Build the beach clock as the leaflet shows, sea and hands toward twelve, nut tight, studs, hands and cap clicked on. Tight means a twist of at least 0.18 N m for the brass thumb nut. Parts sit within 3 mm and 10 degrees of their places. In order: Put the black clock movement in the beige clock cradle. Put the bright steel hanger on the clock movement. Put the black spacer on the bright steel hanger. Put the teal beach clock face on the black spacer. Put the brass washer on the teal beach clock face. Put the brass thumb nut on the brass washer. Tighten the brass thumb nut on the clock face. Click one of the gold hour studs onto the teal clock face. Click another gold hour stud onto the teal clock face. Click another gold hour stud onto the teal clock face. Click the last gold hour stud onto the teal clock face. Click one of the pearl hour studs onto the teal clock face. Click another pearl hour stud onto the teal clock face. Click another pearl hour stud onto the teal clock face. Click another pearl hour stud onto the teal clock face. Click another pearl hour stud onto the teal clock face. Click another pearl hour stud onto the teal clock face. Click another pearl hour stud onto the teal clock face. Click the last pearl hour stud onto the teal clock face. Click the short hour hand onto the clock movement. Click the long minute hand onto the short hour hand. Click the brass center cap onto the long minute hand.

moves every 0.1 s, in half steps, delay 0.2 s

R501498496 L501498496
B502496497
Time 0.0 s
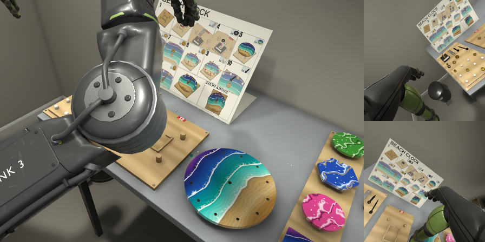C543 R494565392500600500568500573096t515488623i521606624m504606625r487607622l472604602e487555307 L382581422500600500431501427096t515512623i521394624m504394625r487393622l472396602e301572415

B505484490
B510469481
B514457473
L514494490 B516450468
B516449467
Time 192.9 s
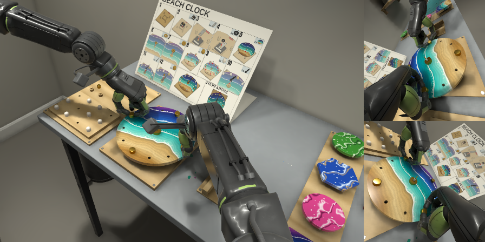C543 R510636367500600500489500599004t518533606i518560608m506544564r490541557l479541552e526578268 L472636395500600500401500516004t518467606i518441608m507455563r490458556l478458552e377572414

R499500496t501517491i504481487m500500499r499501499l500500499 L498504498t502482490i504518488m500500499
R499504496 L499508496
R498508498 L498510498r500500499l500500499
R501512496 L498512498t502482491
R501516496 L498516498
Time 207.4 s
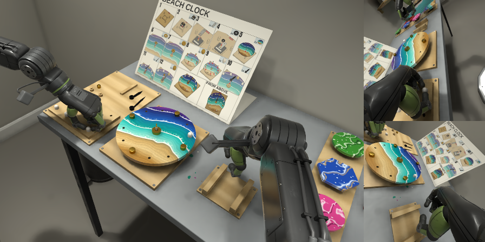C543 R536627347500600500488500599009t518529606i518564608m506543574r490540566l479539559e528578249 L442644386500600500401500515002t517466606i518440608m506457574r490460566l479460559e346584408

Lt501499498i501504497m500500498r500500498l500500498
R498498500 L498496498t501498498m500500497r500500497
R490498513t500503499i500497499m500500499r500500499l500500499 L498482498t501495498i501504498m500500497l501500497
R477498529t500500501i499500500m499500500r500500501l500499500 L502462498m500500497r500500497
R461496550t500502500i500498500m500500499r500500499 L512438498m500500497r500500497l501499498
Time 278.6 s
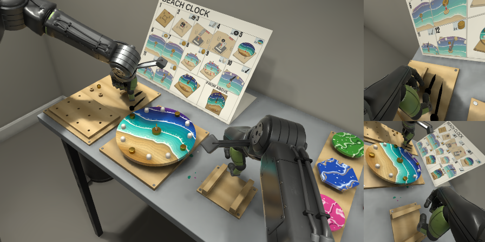C543 R536627347500600501488499599007t518531606i518563608m506544574r490540566l478539560e527577249 L466645428500600500526500403009t518470606i517435608m506457574r490460566l479461559e402568411

hold
hold
Lt500495500i501505500
hold
Li501505500
Li500505500
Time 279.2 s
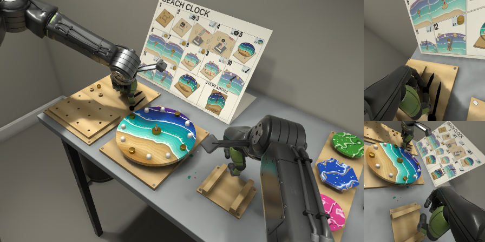C543 R536627347500600501488499599007t518531606i518563608m506544574r490540566l478539560e528577249 L466646428500600500526500403006t518468606i518438608m506457574r490460566l479461559e402569411

Lt500502500i500502499
Lt500499498i500503497m500500498r500500498l500499498
L498496498m500500497r500500497l501500497
L498482498t500497499i501504499m500500497l501500497
L500460498t500497499m500500497r500500497l501499498
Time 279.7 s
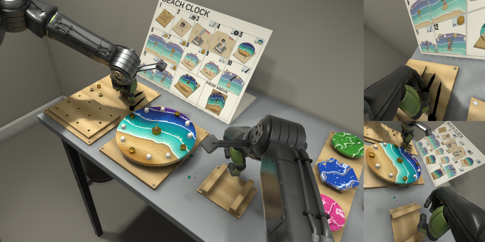C543 R536627347500600501488499599007t518531606i518563608m506544574r490540566l478539560e528577249 L466646428500600500526500403003t518467606i518442607m506457573r490460565l478461558e402569411

L500436500t500497499i501505499m500500497r500500497l501500498
L501418494t500496498i500505498m500500497l500500498
L510418473t500495498m500500497r500500497l500500498
L525432449e526464480
L536460427m500500497r500499497l500499498e547472475
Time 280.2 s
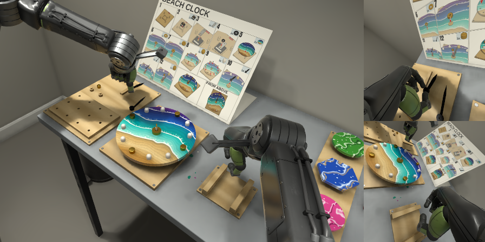C543 R536626347500600501488499599007t518531606i518563608m506544574r490540566l478539560e527577249 L466631427500600500526500403002t518467606i518442608m506457568r490460561l479461555e400562410

L545486412e561484474
L548500407e568492471
L546500406498498500500i501505497m500499498r500499499l500499498e571496465
L546498408e569500463
L546496408e570502459
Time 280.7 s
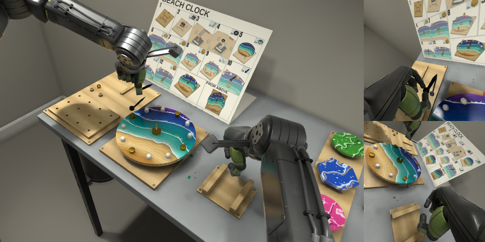C543 R536627347500600501488499599007t518531606i518563608m506544574r490540566l478539560e528577249 L477625406500600500526500403002t517467607i518442608m506457565r490459557l479459552e416557402

L543498412m500499499r499499499e566500454
L537500421e558502455
L526504443e540504468
L513508468
L504504487
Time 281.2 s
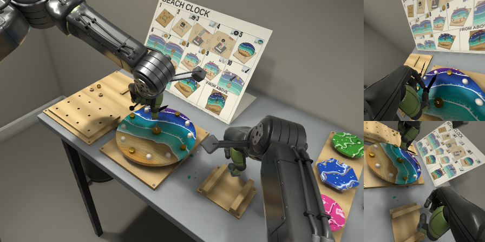C543 R536627347500600501488499599007t518531606i518563608m506544574r490540566l478539560e527577249 L489625383500600500527500404003t517467607i518442608m506455563r490458556l478459551e432557391

L498500498
hold
hold
hold
hold
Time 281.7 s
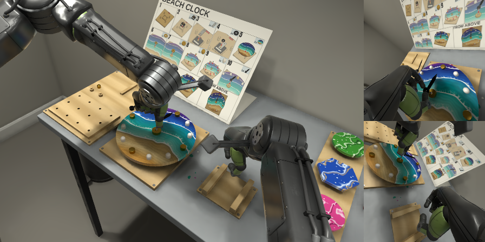C543 R536627347500600501488499599007t518531606i518563608m506544574r490540566l478539560e527577249 L491626380500600500527500404003t517467607i518442608m506455563r490458556l478459551e433558390

L495498503
hold
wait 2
L494502501500492500500
L492504501500484500500
L494506499500482500500
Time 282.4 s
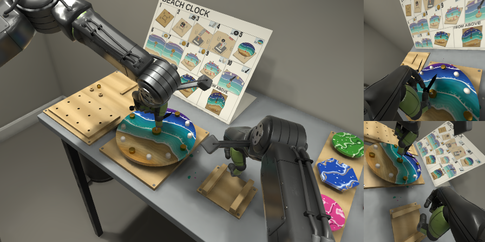C543 R536627347500600501488499599007t518531606i518563608m506544574r490540566l478539560e527577249 L490626381500600500527500404003t517467607i518442608m506455563r490458556l478459551e433558390

L494508499500482500500
L494512499500488500500
L496516501
L498516502
L498516502
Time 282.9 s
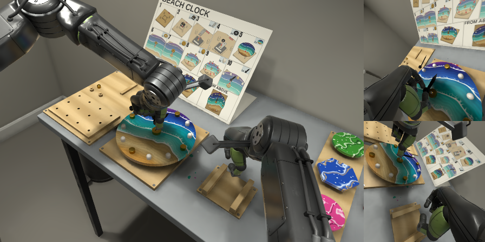C543 R536627347500600501488499599007t518531606i518563608m506544574r490540566l478539560e527577249 L489629381499600500540500409003t517467607i518442608m506455563r490458556l478459551e435561389

L498514500
L496510499
hold
hold
hold
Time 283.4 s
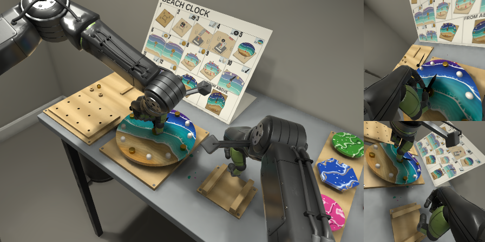C543 R536626347500600501488499599007t518531606i518563608m506544574r490540566l478539560e527577249 L490632381500600500540500409003t517467606i518441608m506455563r490458556l478459551e436562390

hold
L498502500
L498502502
L500502502
L498502502
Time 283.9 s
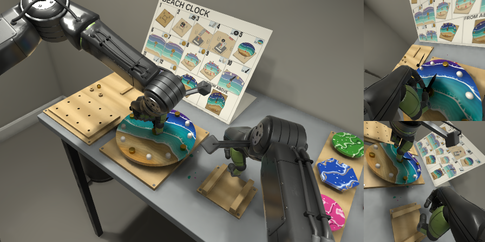C543 R536627347500600501488499599007t518531606i518563608m506544574r490540566l478539560e527577249 L490632381500600500540500409003t517467606i518441608m506455563r490458556l478459551e436562390

L495502503
L494502501
Lt502495498r500499500
L494502499
L496502497
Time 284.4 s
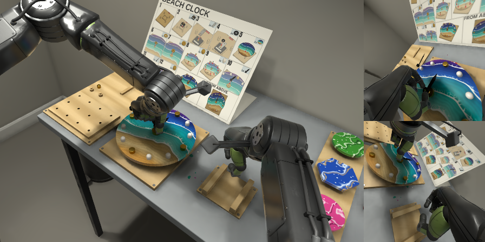C543 R536627347500600501488499599007t518531606i518563608m506544574r490540566l478539560e527577249 L490632381500600500540500409003t517467606i518441608m506455563r490458556l478459551e436562390

hold
L498502498
L500502498
L502500500
L499498504
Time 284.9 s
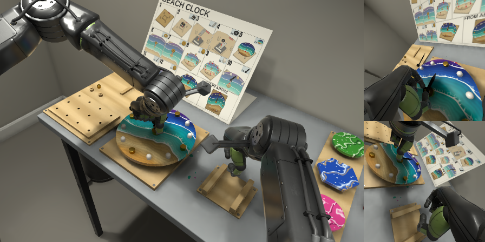C543 R536627347500600501488499599007t518531606i518563608m506544574r490540566l478539560e528577249 L490632380500600500540500409003t518467606i518442608m506455563r490457556l478459551e436563389

hold
L496498501
hold
L496496499
hold
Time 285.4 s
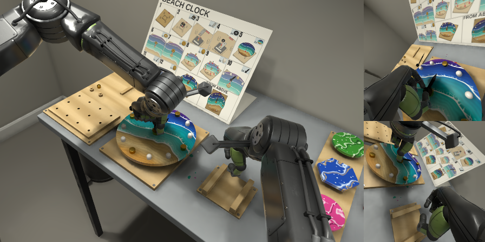C543 R536627347500600501488499599007t518531606i518563608m506544574r490540566l478539560e527577249 L490633381500600500540500409003t518467607i518442608m506455563r490457556l478459551e436563390

hold
L496498501
L496500501i501505498
L496504501
L498508500
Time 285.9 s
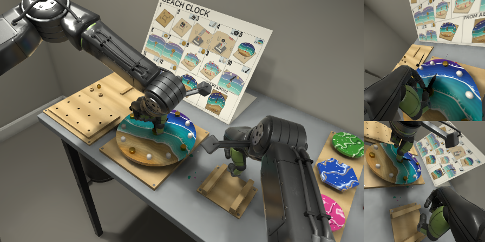C543 R536627347500600501488499599007t518531606i518563608m506544574r490540566l478539560e527577249 L490632381500600500540500409003t518467607i518442608m506455563r490457556l478459551e436563390

L498508500t500494497
L498506500
L496506501
hold
L498506502
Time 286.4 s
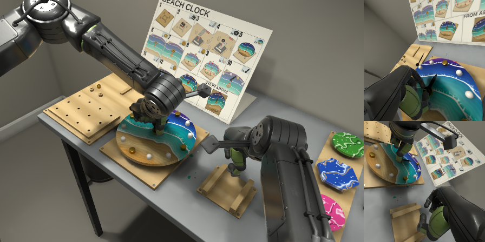C543 R536626347500600501488499599007t518531606i518563608m506544574r490540566l478539560e528577249 L490634381500600500540500409003t518467606i519442608m506455563r490457556l478459551e436563390

hold
hold
L496512499
L496516499
L498518502
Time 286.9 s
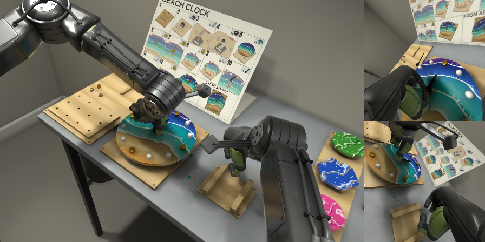C543 R536627347500600501488499599007t518531606i518563608m506544574r490540566l478539560e527577249 L490634381500600500540500409003t518467606i519442607m506455563r490457556l478459551e436563390

L498518502
hold
hold
L496518501
hold
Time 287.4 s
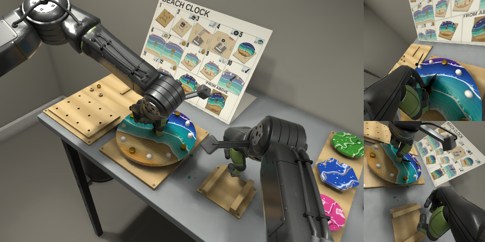C543 R536626347500600501488499599007t518531606i518563608m506544574r490540566l478539560e528577249 L490634380500600500540500409003t518466605i518441607m506455563r490457556l478459551e436564390

hold
L496512501
L496506501e501494496
L496500501e501494496
L496496501t500496499i501505499
Lt500499499i500501499
Lt500501499i500498499
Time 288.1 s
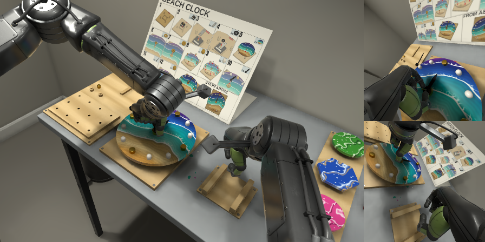C543 R536627347500600501488499599007t518531606i518563608m506544574r490540566l478539560e527577249 L490634381500600500540500409003t518467607i519442608m506455563r490457556l478459551e436563389

Lt500503499i500496499
hold
Lm500501502r500501501l500501501
L498494500i499497501m500501506r500500503
L498482500t500501501m500502507r500502506l500501504
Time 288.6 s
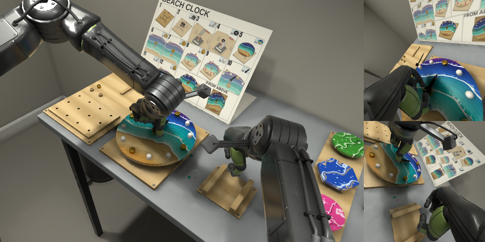C543 R536626347500600501488499599007t518531606i518563608m506544574r490540566l478539560e528577249 L489634381499600500540500409008t518470606i519438607m506455563r490457556l478459551e436563389

L495468505m500501507r500501504
L479466529500508500500m500500506r500503504l501501506
L462474557500518500500r500502503
L451486577500524500500r500501503l501501504
L445494586500526498500e416488553
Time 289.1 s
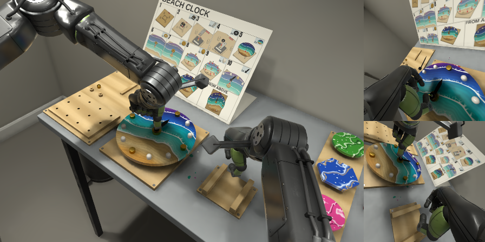C543 R536627347500600501488499599007t518531606i518563608m506544574r490540566l478539560e527577249 L486628387499600500534500406009t518471607i518436608m506457573r490460563l478461557e429559394

L445498588500526500500r500499502
L446498584500526500500
L451508573500524500500
L462516559502522500500
L474530536502512500500e465514515
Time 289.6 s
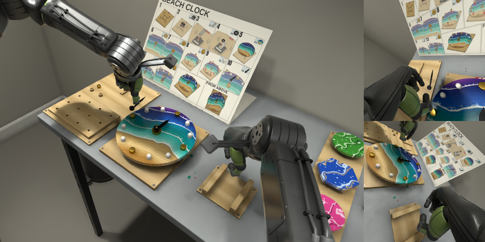C543 R536627347500600501488499599007t518531606i518563608m506544574r490540566l478539560e528576249 L472628409500600499510499401009t518471607i518436608m506457574r490460566l479461559e405559407

L487540518
L495538505
L498532500500500500500
L498518498
hold
